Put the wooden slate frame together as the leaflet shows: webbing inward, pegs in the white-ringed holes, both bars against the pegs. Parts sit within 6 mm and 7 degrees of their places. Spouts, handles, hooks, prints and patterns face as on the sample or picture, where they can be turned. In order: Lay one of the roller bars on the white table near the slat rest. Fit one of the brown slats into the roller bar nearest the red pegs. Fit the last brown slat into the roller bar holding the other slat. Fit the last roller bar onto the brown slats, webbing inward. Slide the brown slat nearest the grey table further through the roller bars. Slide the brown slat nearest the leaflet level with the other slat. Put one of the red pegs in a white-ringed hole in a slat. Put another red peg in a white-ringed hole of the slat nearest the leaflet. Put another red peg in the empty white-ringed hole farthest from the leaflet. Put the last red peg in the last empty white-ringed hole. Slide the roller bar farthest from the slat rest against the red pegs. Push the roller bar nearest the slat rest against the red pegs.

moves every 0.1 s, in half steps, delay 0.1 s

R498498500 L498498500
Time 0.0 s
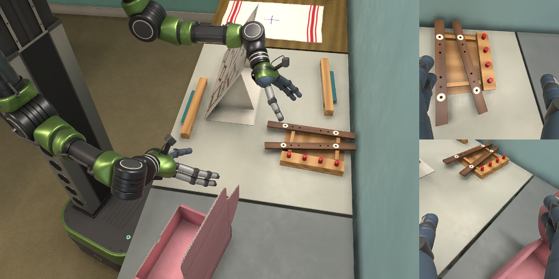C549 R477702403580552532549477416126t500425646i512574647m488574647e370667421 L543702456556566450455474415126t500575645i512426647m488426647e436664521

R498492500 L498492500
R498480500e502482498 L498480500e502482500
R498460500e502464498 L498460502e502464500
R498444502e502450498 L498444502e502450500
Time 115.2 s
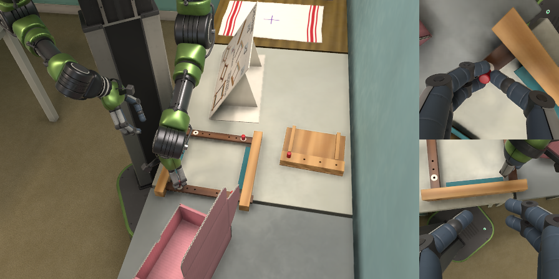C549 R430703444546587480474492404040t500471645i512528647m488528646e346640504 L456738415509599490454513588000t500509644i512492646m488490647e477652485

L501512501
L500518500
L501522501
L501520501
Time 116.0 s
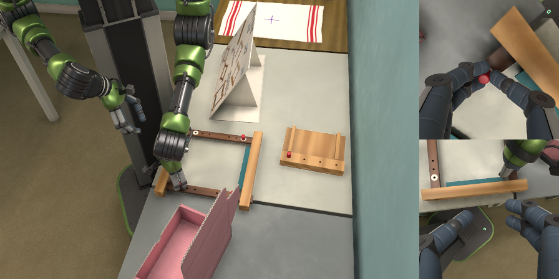C549 R430703444546587480474492404040t500471645i512528647m488528646e346640504 L456742415509599490454513588002t500508643i512491646m488488646e476651483

Lt500513502i500489501m500493500
Lt500515503i500491501m500493500
Lt500516504i500496500m500497500
Lt500515504i500499500
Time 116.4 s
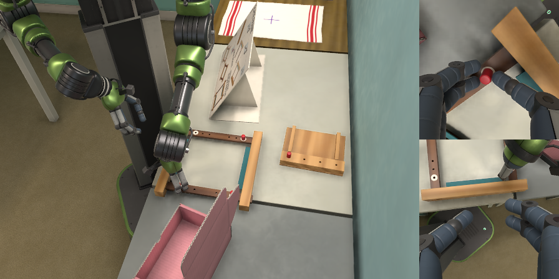C549 R430703444546587480474492404040t500471645i512528647m488528646e346640504 L456742415508599490454513588016t500513642i512480647m488480646e476651483

Lt500516505i500501500
Lt500517505
Lt500517505
Lt500518505
Lt500519505
Lt500519505
L500510508t500520505
L500498508t500520505
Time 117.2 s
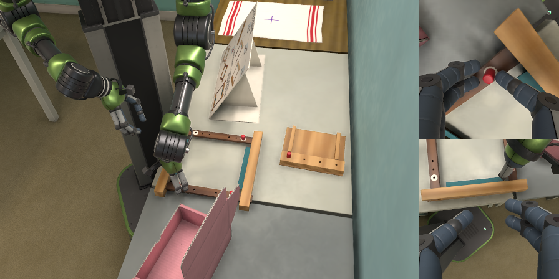C549 R430703444546587480474492404040t500471645i512528647m488528646e346640504 L456741414508599490454513588019t500517644i512481647m488480646e476651483

L501484510t500520505
L517468514500492500500
L537452511500484500500t500496499
L572456521499474501500t500488497
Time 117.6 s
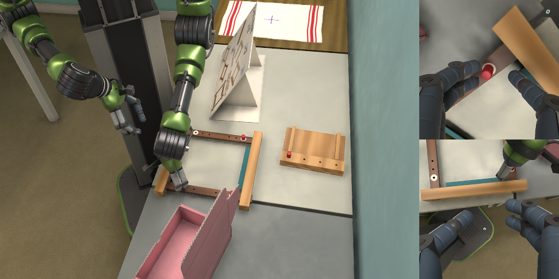C549 R430703444546587480474492404040t500471645i512528647m488528646e346640504 L458738416509599490452513587038t500536649i512481647m488480646e477652487

L600468530499466501500t500487497
L622482537500460503500t500492498
L629488538500456503500
L630494539501456501500t500498500
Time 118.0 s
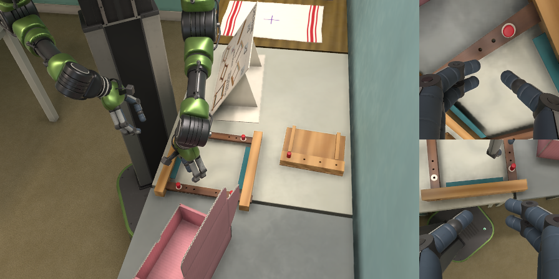C549 R430703444546587480474492404040t500471645i512528647m488528646e346640504 L472733420509599491438512578025t500522646i512481647m488480646e480653494

L629496538500456500500
L629498538500456500500
L630500537500456500500
L630502539500456500500
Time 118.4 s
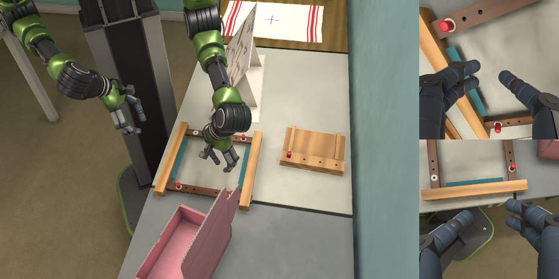C549 R430703444546587480474492404040t500471645i512528647m488528646e346640504 L494732426509599494420511559023t500521646i512481647m488480646e482653500

L629504538501456499500
L629504538501456499500
L630504537501456499500
L629506535501456499500
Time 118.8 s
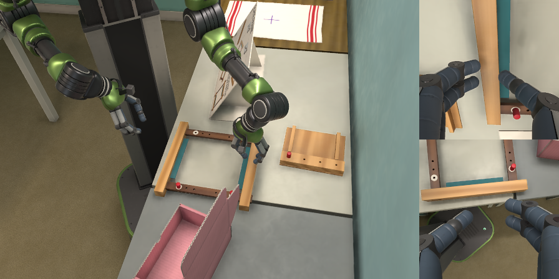C549 R430703444546587480474492404040t500471645i512528647m488528646e346640504 L519732433509600497406510532023t500520646i512481647m488480646e485653498

L622506534500458497500
L600506530500466497500
L575504524500474497500
L547504516500484500500
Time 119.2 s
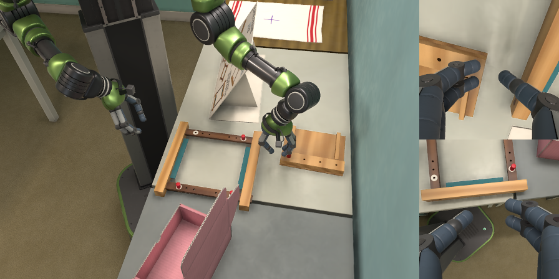C549 R430703444546587480474492404040t500471645i512528647m488528646e346640504 L538733438510600499401510512023t500520646i512481647m488480646e490653494

L525500508
L510500504500496500500
hold
hold
